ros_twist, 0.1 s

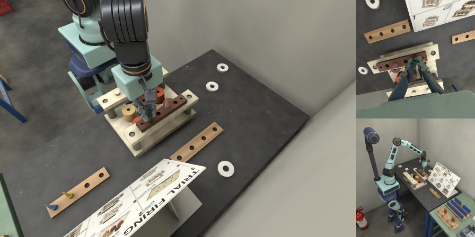R 471 -95 176, 0 2 -100, -5 -100 -2, 12. Base. Camera 751 -252 628, -38 39 -84, 69 73 3

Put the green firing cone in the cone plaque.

twist: {linear: {x: -0.003, y: 0.001, z: -0.022}, angular: {x: 0.00, y: 0.00, z: 0.00}}
gripper: {position: 0.000}
cmd_vel: {linear: {x: 0.000, y: 0.000}, angular: {z: 0.00}}
